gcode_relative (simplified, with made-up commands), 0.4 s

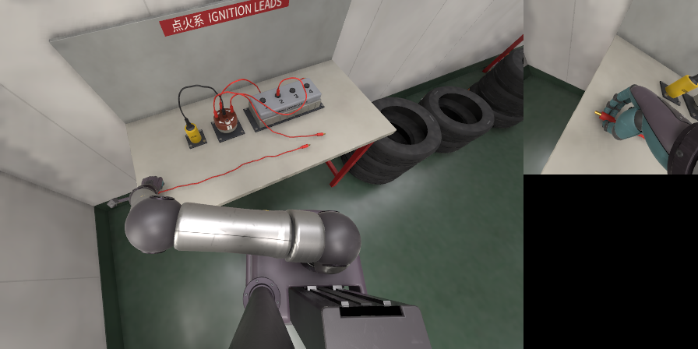R 311 619 15, -4 15 -99, 95 31 1, 11, tips 15 34 124, 24 59 125, 6 60 124, -10 40 62, -21 39 56. Base. Camera 2 156 837, 43 -1 -90, -2 -100 0

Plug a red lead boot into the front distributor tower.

G91 G1 X-0.2 Y0.4 Z22.1 A0.0 B0.0 C0.0 S0.0
M100 (ring) 0.1 0.4 -3.1
M100 (little) -0.5 0.1 -2.2
